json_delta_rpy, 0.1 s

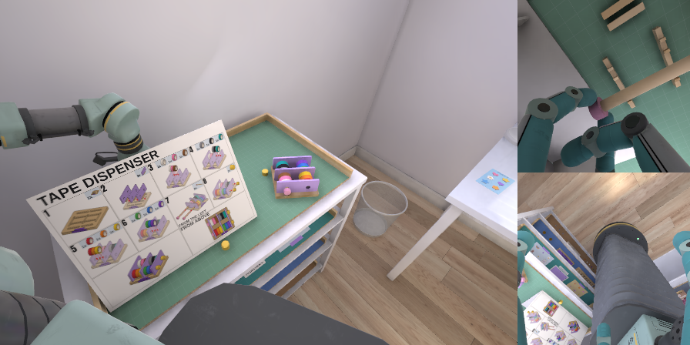R 332 -331 486, 0 0 -100, -99 11 0, 142, tips 0 -82 147, 71 41 147, -71 41 147. L 414 490 103, 1 0 -100, 51 86 1, 26, tips 0 -29 102, 16 -8 147, -16 -7 148. Base. Head 22 46. Camera 100 31 634, 65 26 -72, 37 -93 0

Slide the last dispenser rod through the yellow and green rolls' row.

{"left": {"position": {"x": 0.1, "y": 0.1, "z": 23.2}, "rotation": {"roll": 0.0, "pitch": -0.1, "yaw": -0.8}, "grip": 0.08}}
